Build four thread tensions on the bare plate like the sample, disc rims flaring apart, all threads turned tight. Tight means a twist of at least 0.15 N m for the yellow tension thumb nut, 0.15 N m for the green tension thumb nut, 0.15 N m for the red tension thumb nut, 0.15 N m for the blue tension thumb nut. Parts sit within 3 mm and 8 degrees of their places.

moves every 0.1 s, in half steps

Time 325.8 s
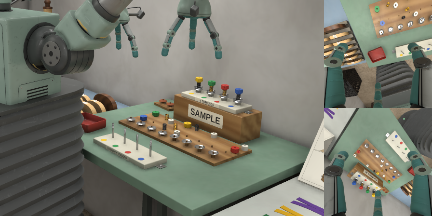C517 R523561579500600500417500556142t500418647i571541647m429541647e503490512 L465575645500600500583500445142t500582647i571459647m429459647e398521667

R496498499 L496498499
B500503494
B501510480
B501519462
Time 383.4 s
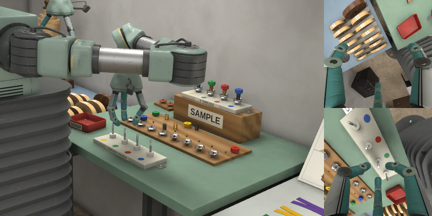C517 R478616590500600500405500532046t500469648i527516648m473515648e516561532 L415575675500600500566500425142t500582647i571459647m429459647e350527702

Rt500457502i538521502m466520502
Rt500455497i539522497m461523497
Ri528516494m472516495
Rt500485496i514508496m484509496
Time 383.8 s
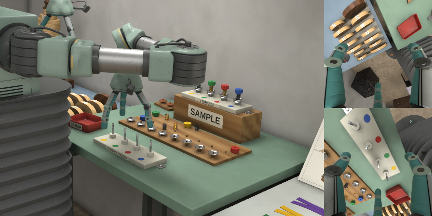C517 R478616590500600500405500532141t500421647i568539648m433539648e516561532 L415575675500600500566500425142t500582647i571459647m429459647e350527702

hold
hold
hold
R499498518500498500500t500507501i496498500m504497500
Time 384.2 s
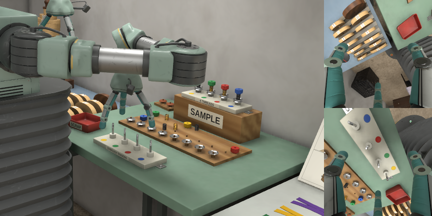C517 R478616590500600500405500532142t500418646i571541647m429541647e516561532 L415575675500600500566500425142t500582647i571459647m429459647e350527702

R501496541t500514500i489494500m510494500
R500496557m510494500
R501496563500498500500t500508499i491495499m509495499
R501498563500496500500t500505500i491495500m509495500
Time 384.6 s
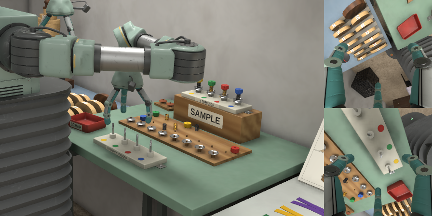C517 R478616599500600500405500531118t500433646i558534647m442533647e516561539 L415575676500600500566500425142t500582647i571459647m429459647e350527702

R501498563t500505500i490494500m510494500
R501498563t500505500i490494500m510494500
R501498563502498498500t500506500i490494500m510494500
R500500565t500507500i490494500m510494500
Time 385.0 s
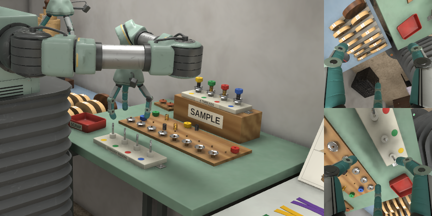C517 R478616610500600500404500530095t500440647i546527647m454526647e515560549 L414575676500600500566500425142t500582647i571459647m429459647e350527702

R499500563500496498500t500508500i490494499m510494499
R499502563500496500500t500509500i490494495m510494495
R499502563t500509500i490494490m510494490
R501502563t500509500i489494487m511494487
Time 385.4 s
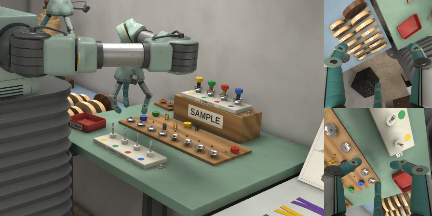C517 R478617619500600500404500528070t500449647i534520642m466519642e513560559 L414575676500600500566500425142t500582647i571459647m429459647e350527702

R501502563500498500500t500511495i491495491m508495491
R501504561t500512490i496498495m504498495
R501506561502496498500t500512488i498499499m502499499
R501508561502496498500t500510492i498499499m502499499
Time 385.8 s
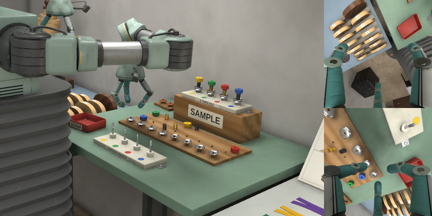C517 R479618631500600500404500526047t500466636i526515633m474515633e510560567 L414575676500600500566500425142t500582647i571459647m429459647e350527702

R501510561t500505501i495497498m505497498
R501512561500498500500t500495505i499500500m501500500
R499516559500498500500t500498501i501501501m499501501
R500526553500496500500t500503495i502501501
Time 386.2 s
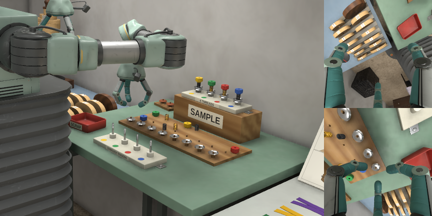C517 R479621642500600499403500525045t500466637i525515633m475514632e506561576 L414575676500600500566500425142t500582647i571459647m429459647e350527702

R500534543t500504496i497498499m503498499
R501534527t500501497i501500500m499500500
R500526512t500501498i498499499m502499499
R499516504i502501501m498501501
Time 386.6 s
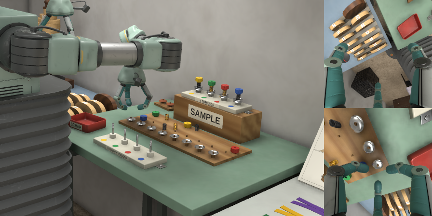C517 R479626647500600499403500524041t500469633i524514632m476514632e504564581 L414575676500600500566500425142t500582647i571459647m429459647e350527702

hold
hold
hold
hold
R501526494
